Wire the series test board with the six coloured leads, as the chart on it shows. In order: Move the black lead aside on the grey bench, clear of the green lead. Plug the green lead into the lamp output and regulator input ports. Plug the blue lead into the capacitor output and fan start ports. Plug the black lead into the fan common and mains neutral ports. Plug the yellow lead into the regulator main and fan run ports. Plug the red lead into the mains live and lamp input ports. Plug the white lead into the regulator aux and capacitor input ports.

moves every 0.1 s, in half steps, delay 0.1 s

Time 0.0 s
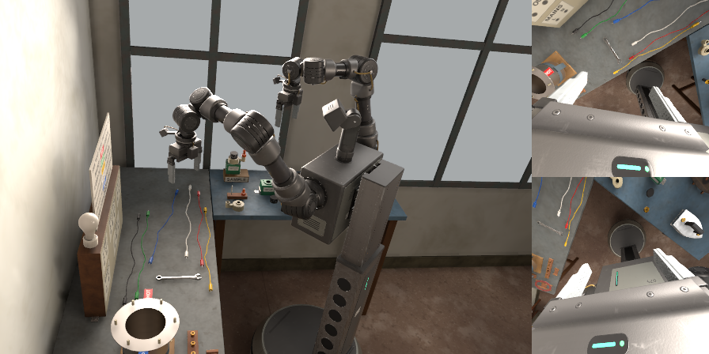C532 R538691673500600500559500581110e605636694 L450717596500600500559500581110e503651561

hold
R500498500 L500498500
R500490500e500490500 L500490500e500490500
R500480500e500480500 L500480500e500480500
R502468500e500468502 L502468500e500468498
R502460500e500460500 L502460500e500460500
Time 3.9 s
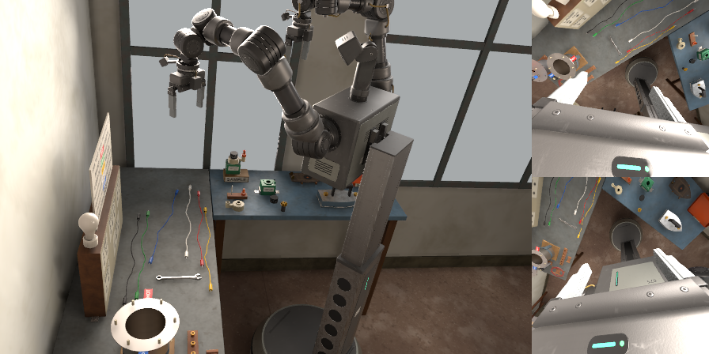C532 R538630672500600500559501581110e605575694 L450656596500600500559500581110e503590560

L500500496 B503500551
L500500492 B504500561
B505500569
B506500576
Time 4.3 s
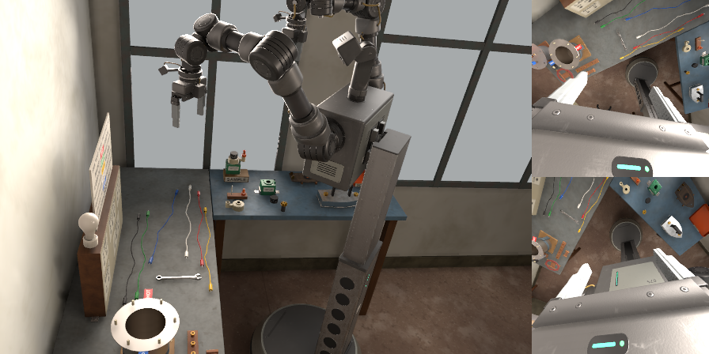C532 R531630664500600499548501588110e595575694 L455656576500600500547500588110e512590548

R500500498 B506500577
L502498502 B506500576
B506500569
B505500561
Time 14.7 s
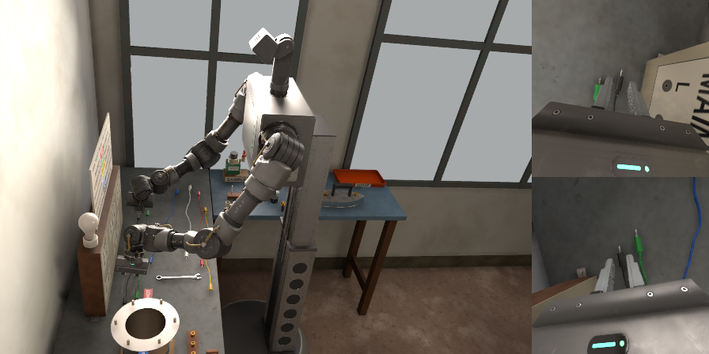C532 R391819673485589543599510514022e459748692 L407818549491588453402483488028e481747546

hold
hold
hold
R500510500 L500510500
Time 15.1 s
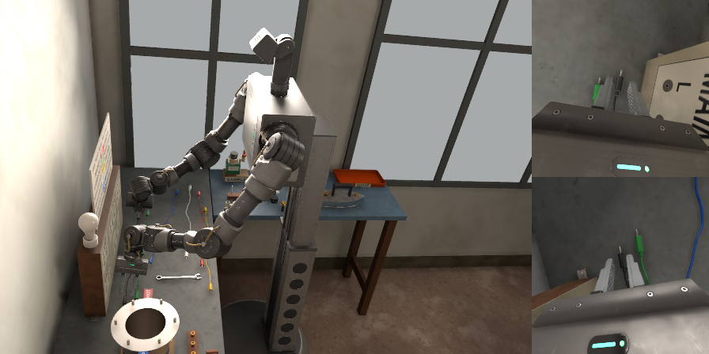C532 R390819673485589543599510514022e459748692 L407819549490588453402483488028e481747546

R500522498502500502500e495496493 L500522500
R500528498e494496489 L500528502
R498528500e494496487 L498528502
R498522500 L498522500
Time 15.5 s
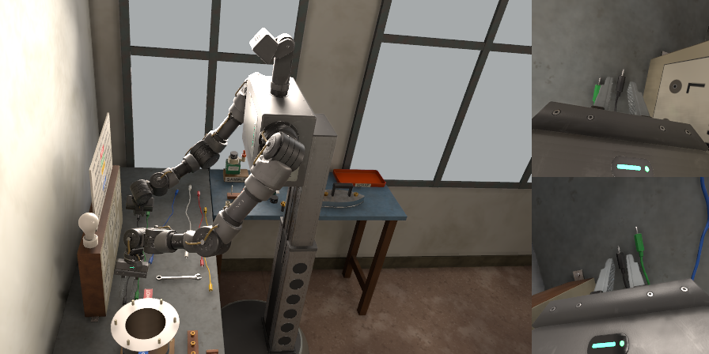C532 R390823673484588544598511514022e458747691 L407823549490588453402483488028e480746548

R500514500 L500514500
R500506500500500498500 L502506500500500498500
R502504500501500496500 L506504501501500494500
R504502501501500492500 L508504501502498486500
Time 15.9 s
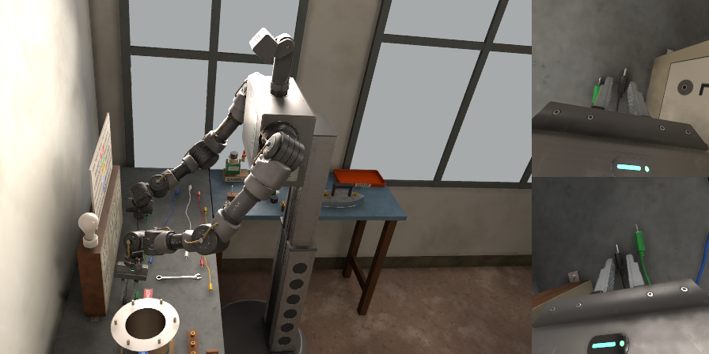C532 R390826673485588544599510514022e458747688 L407825549491588453402484488028e479746550

R508504501502500488500 L512506502501498480500
R508502499502500486500 L512504502501500478500
R508502499500500488478 L512504502503500482472
L508502501502500488500
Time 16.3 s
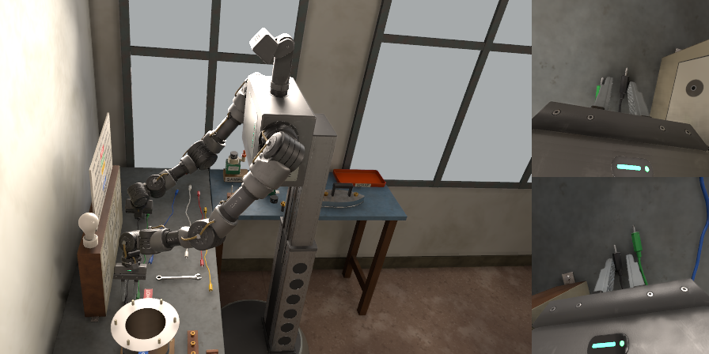C532 R392827673492589545599502514022e456746686 L409826550502589454401496487028e475745554

R502500500500500498500
hold
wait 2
R500496500 L500498500
R500486500 L500486498
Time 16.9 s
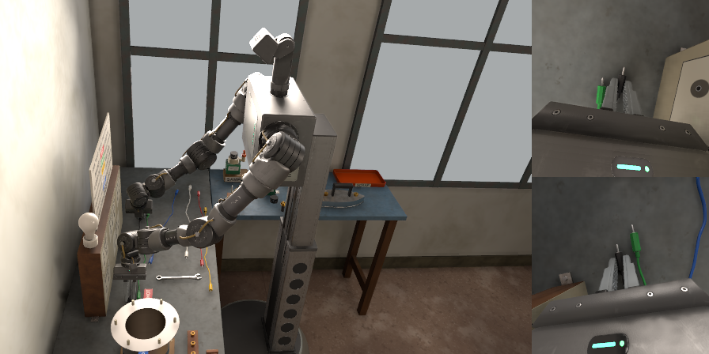C532 R392827673493589545599500514012e456745685 L410827550506589455401500487012e474744555

R504470501 L504470499
R519444497 L519448495
R542426492500500502500 L542432491
R576428484500498502500 L578432478500500502500
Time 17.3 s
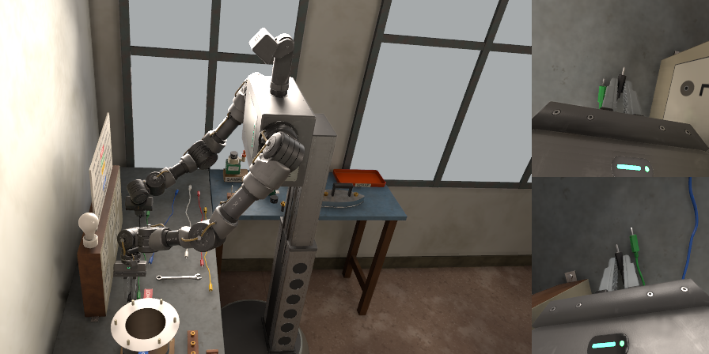C532 R393821673493589545599501514012e458747689 L411821550505589455401500487012e477746552

R603446474 L608446471
R621472465 L628474462500498500500
R624500457 L628498458e618524444
R620532456 L623528455499496496500
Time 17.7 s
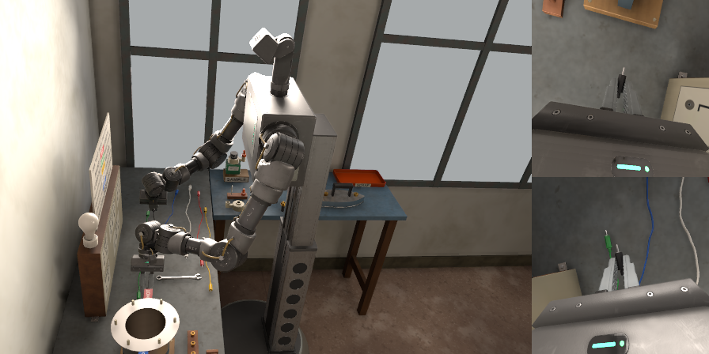C532 R411810668491589545599502515012e467752700 L429810545504589455401498487012e498752538

R610552459501500496500 L612548457
R586566469 L584562469
R558568479 L556566481
R528552488 L526550490
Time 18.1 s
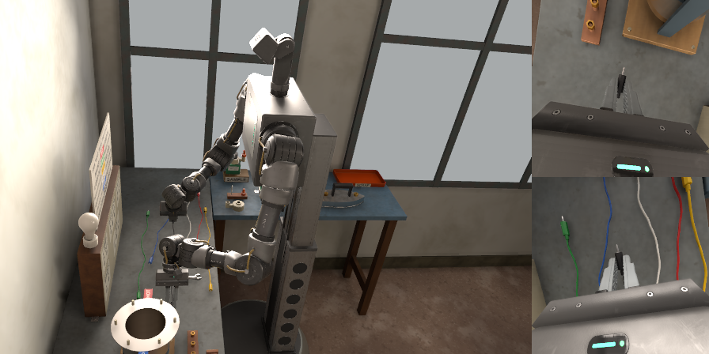C532 R432818660492589545599501515012e476755700 L451818536506589455401500486012e517754529

R509532495 L509532495
R498516500 L500516500
R500508502500500500510 L500508502500500500510
hold
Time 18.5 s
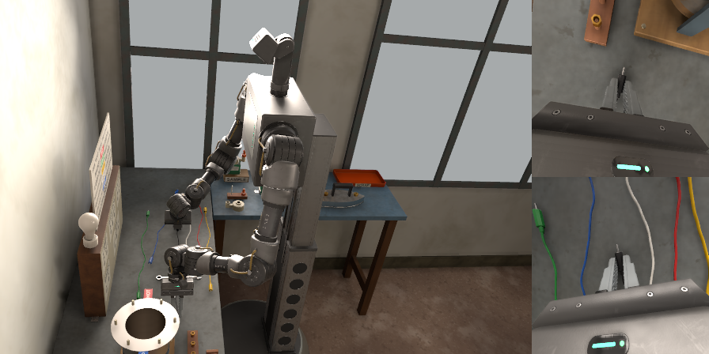C532 R436826659493589545599500515012e478756697 L454826535506589455401500486012e518754529

hold
hold
hold
hold
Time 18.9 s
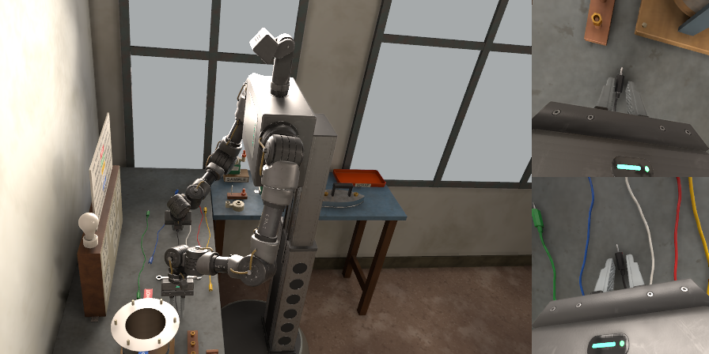C532 R436826659493589545599501515022e479757697 L454826535506589455401500485022e518754529

R498494500 L500494502
R498488502 L498488502
R487476508 L487478508500498500500
R471468518 L471468518
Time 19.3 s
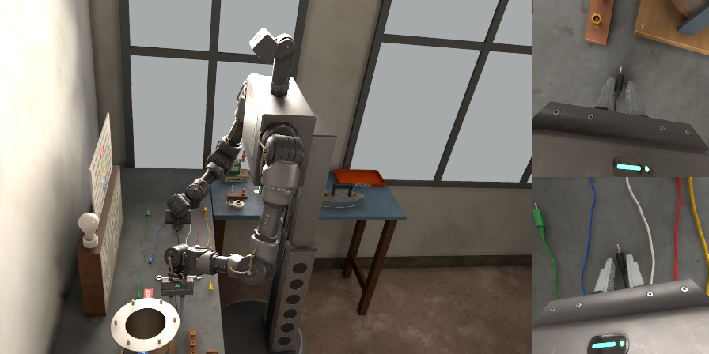C532 R436825659493589545599501515022e478756698 L454825535506589455401500486022e518754529

R440464533 L438462535502496500500
R415464549500500498500 L411464549
R399470559 L395470560500496500500
R393478560 L391478564500496500500
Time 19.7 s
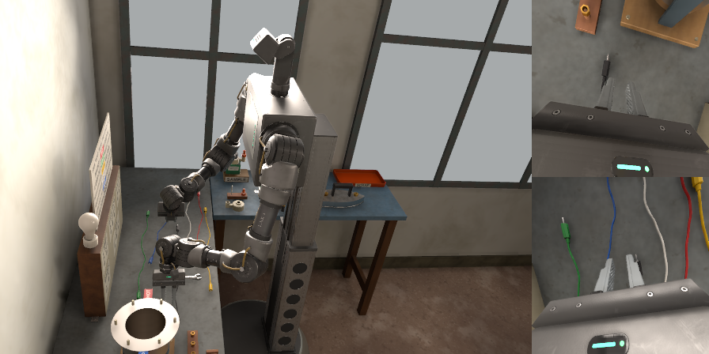C532 R425819665493589545599500515022e474755701 L444819541507589456401500483022e509755534

R394490558500502500500 L391488562500496500500
R402498555 L400498557500496500500
R427510541 L424508543
R455518525 L455518527
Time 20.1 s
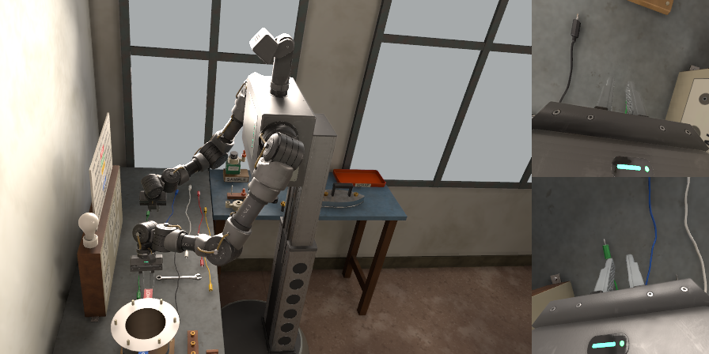C532 R405816676494589545599499514022e466751700 L422816553509589455402500481022e488751548

R480518511 L482520511
R495512503 L493514503
hold
R502504498
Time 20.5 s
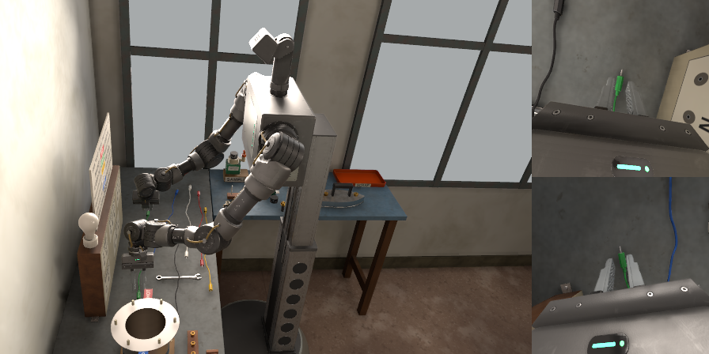C532 R398819680494589545599499514022e463750698 L416819557509589455402500480022e480748554

hold
hold
hold
R500510500 L502510500
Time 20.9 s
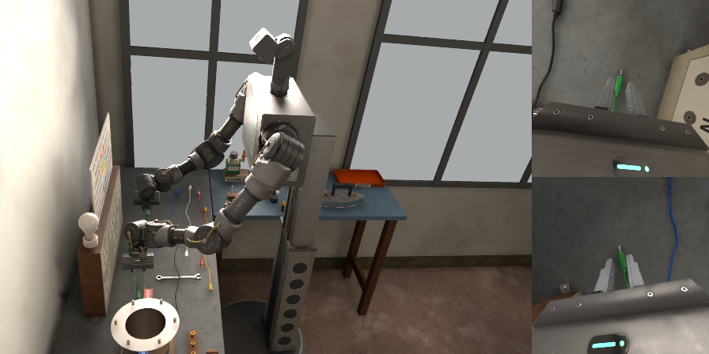C532 R399820680494589545599500514022e463750697 L416820557509589456402500480022e481748554

R502520500500502500500 L500522500
R502528500 L500530502
R500528500 L498528502
R500524502 L500522502
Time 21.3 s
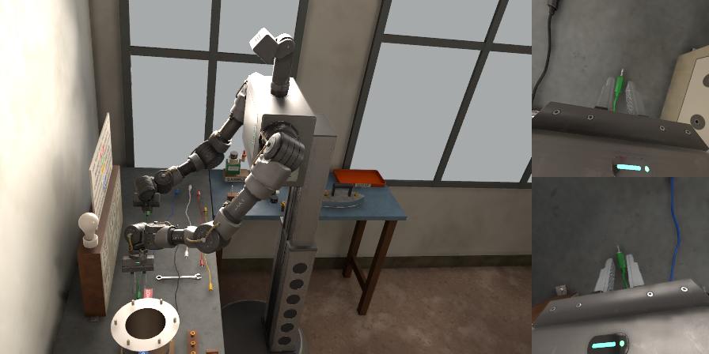C532 R399823680494589545599500513022e463750696 L416823557509589456402500480022e480747555

R500514500 L500514500500498500500
R500506500
R500502498500500500478 L500502500500500500478
hold
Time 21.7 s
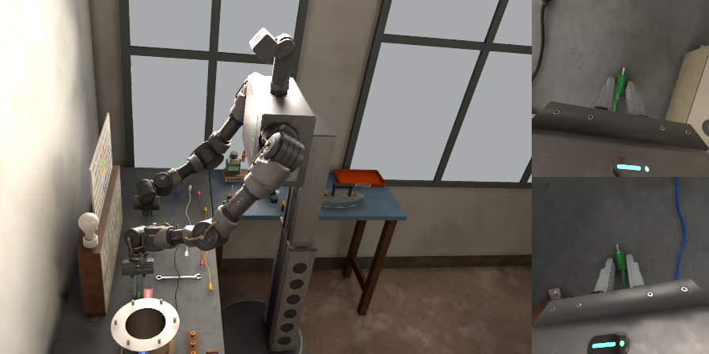C532 R399827680494589545599500513022e463750694 L416826557510589456402500479022e478747557

hold
hold
R500498500
R498490500500498502500 L500490500500504500500
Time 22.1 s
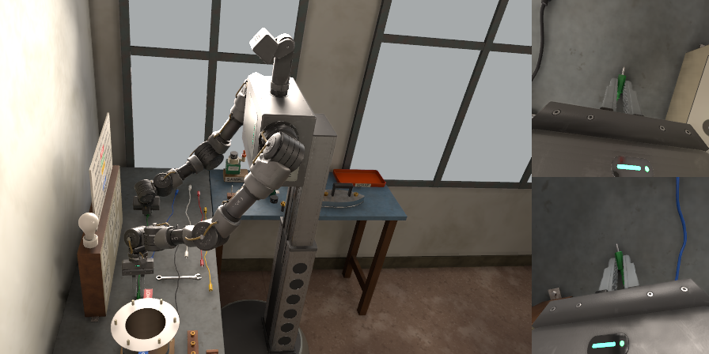C532 R399827680494589545599500513012e463750694 L416827557509589456402500480012e478747557

R498478498500492502500 L498478500500508502500
R500462488498478502500 L498464498499522506500
R502448474498466502500 L499454494498536510500
R503440458499454504500 L499448492500548514500
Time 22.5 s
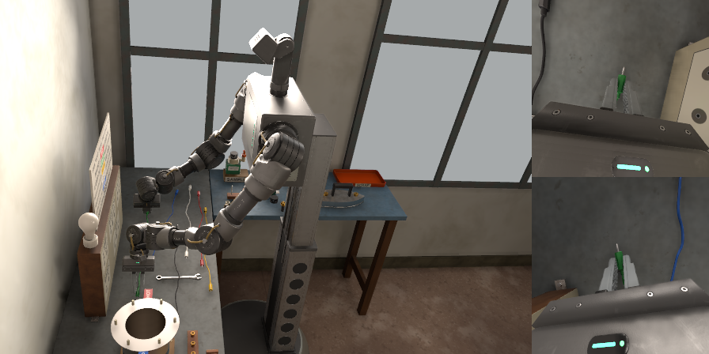C532 R398821678489589544597501523012e464750697 L416822557502589455401497490012e481748553

R501436443499448504500 L497446491501554516500
R503438430497446504500 L499446494503558517500
R504438422497446504500 L499446494504558515500
R508440414497446504500 L499448494506558515500
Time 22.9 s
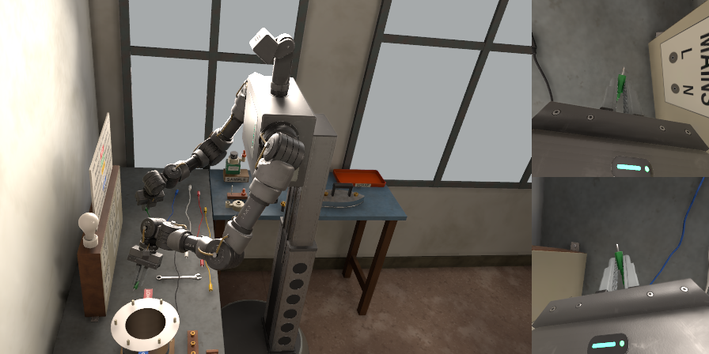C532 R399809666472589536583504555012e466750704 L415811556476588460405486527012e491750537

R508440410497446504500 L499448494506556515500e550492431
R511442405495448503500 L501448496508554513500e553494446
R514442397495448503500 L500448498508554511500
R515446395496450501500 L500450500511552510500
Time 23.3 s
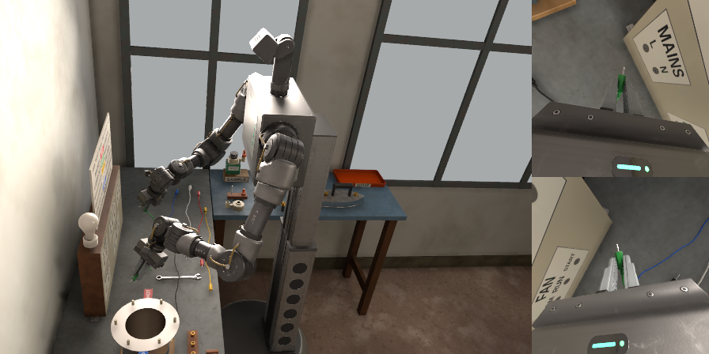C532 R401797648459589521558507581012e464750703 L415800555455586477423476559012e501748524

R515448391496450501500 L500450502511552510500
R516448389496452501500 L499452504511548508500e529518521
R516450385496454501500 L499452506509546506500e499504508
R515454381496456501500 L497454506508544503500e475492492
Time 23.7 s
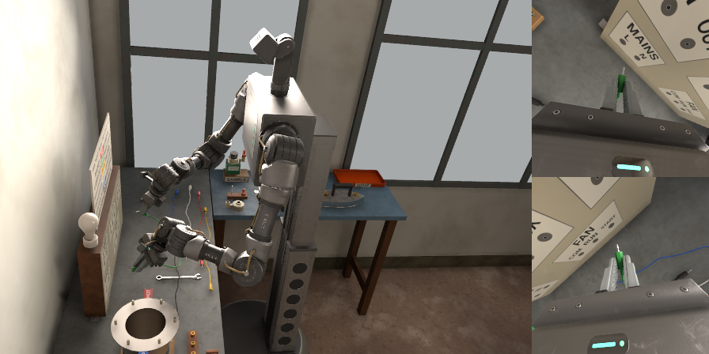C532 R404787626454589504527510596012e464750694 L416790555445584500450467580012e512752525

R511458378496458499500 L491456509510544504500e461480476
R506462375496458499500 L482460511508540501500e448466459
R498468376496462499500 L471460516508538499500e437454449
R475482393496470501500 L453470515506528499500e426448456
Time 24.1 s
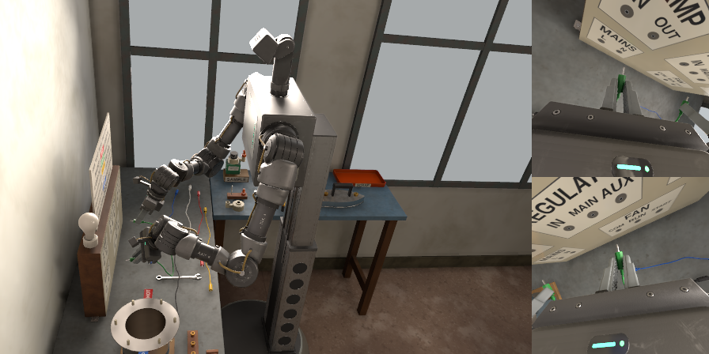C532 R406778602455589488498512599012e464749678 L414781557446582520476462589012e506748521

R455498416498480502500e464462435 L437482512504518499500e427456476
R451506452498488500500e464466458 L440492511500510500500e442472497
R461508478 L454498507500504500500
R480506497 L479500503
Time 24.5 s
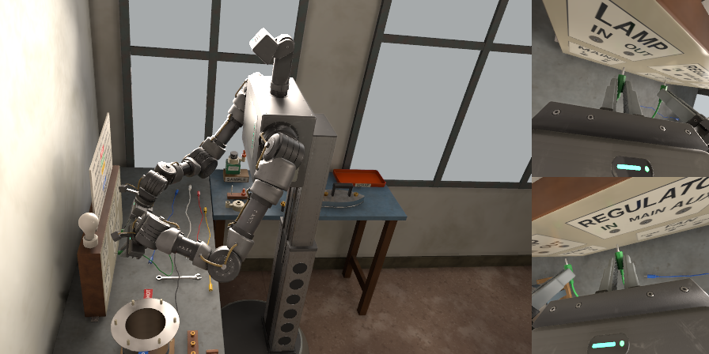C532 R398778587457588481485513598012e458743664 L403778559450582529486460591012e492740515

L494498501
hold
hold
hold
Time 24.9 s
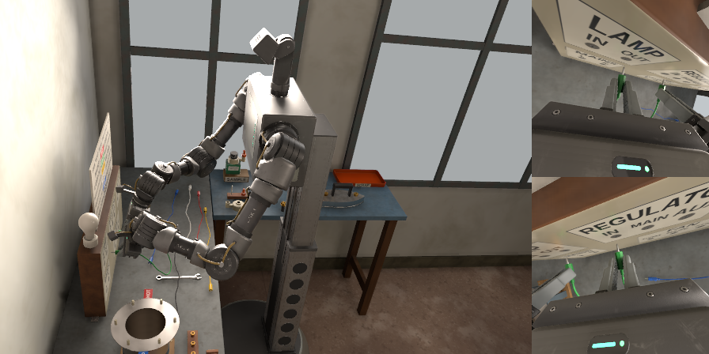C532 R397778586457588481485514598012e457741663 L401778560450582529486460590012e490739516

hold
hold
R500500502 L500498502
R500500502
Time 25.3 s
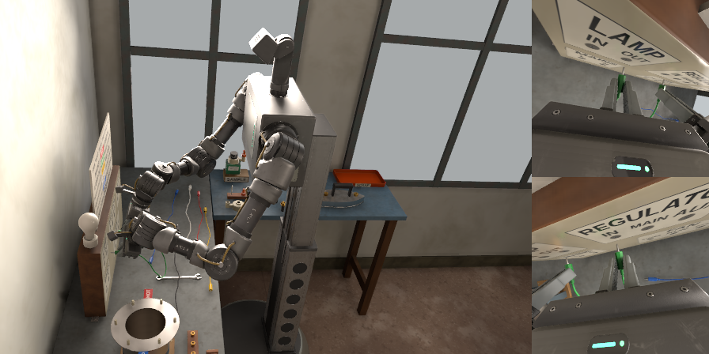C532 R397778587457588481485514598012e457741663 L401778560450582529486460590012e490739516

hold
hold
hold
hold
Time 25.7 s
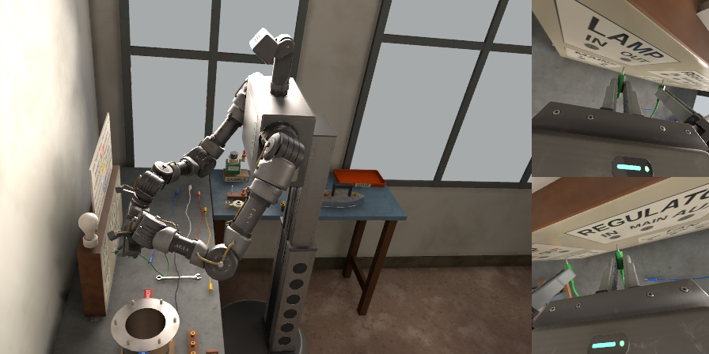C532 R396778587457588481485514598012e457741664 L401778560450582529486460590012e490739516

hold
R496500499 L494500499
R490500498500498502500 L488500498
R488498498 L484498497
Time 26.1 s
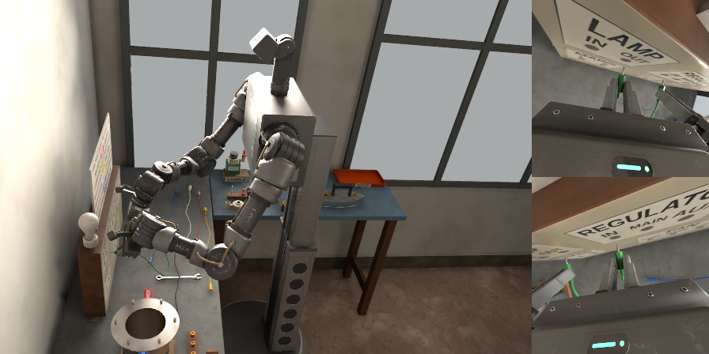C532 R396778587457588481485514598012e457741664 L400778560450582529486460590012e490739516

R486498498 L486498498
R486498498 L486498498
R486500498 L486500498
R486500498 L484500497
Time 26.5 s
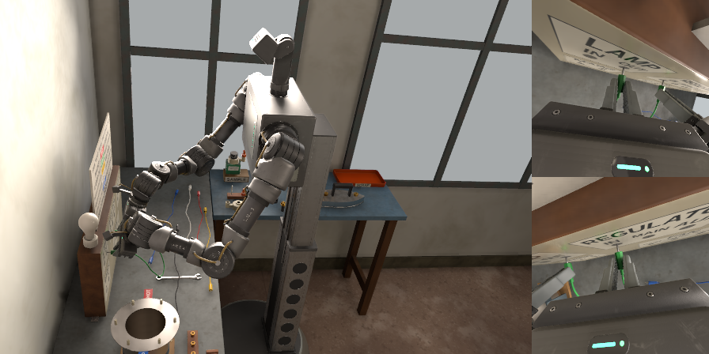C532 R393778586457588481484514598012e455740663 L397778559450582529486460590012e487739517

R480500497 L480500497
R476500496500500502500 L478500497500500502500
R476498496499502504500 L476500496499498504500
R472498496 L472500496
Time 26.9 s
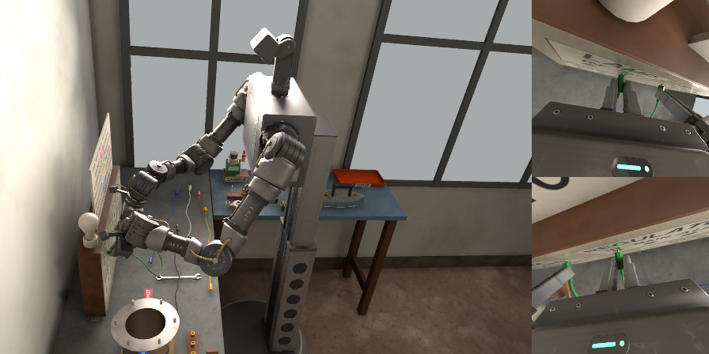C532 R391778586457588481484513598012e454738662 L394778559450582529487460591012e485738518

R472498496497500506500 L472500496499496506500
R472498496497500506500 L470500495
hold
R472498496
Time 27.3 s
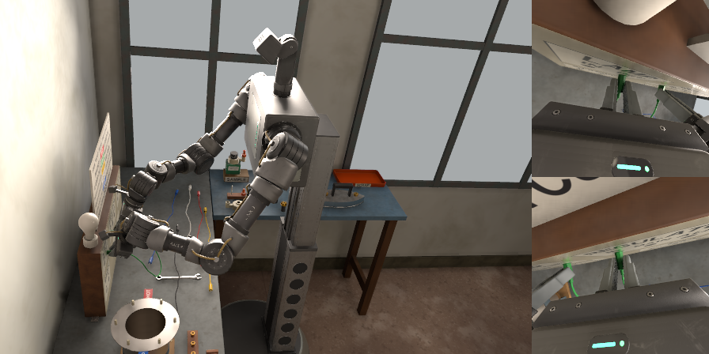C532 R390778586457588481485513598012e453737661 L394778559450582528487460591012e484737518

hold
hold
R486498498497500504500 L486500498502498502500
R500500500498500500510 L498500500502498500510
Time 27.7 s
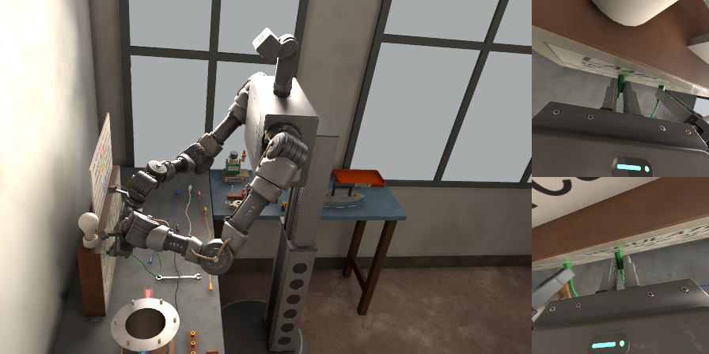C532 R390778586457588481485513598012e453737661 L394778559450582529487460591012e484737518

R502500500 L500500500
hold
L498500500500500502500
R504496503 L504500501
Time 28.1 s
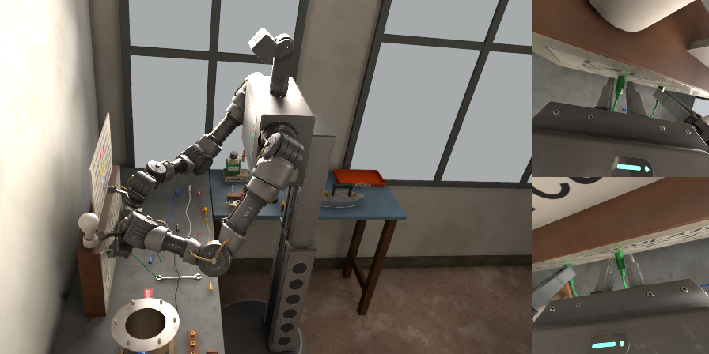C532 R390778586457588481485514598022e454738661 L394778559450582529486459590022e485738518

R505492505 L508492499
R510488512500504500500 L514482502500498500500
R512482538500514500500 L515466523500490500500
R511482569502526500500 L513456547500484500500e481488503
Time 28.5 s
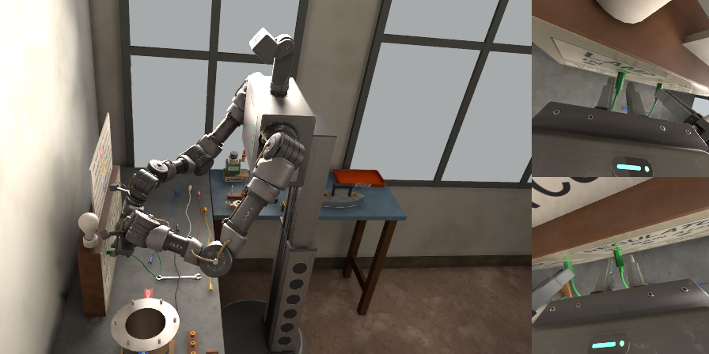C532 R392777587457588482486514598022e454739662 L396776559450582529486459590022e486738517

R509490597504536501500 L503458569498478502500e464484512
R506500614504544501500 L496468578496476499500e452490535
R507512623504546499500 L491484584496474499500e449504565
R505516620504544499500 L488492577496472499500
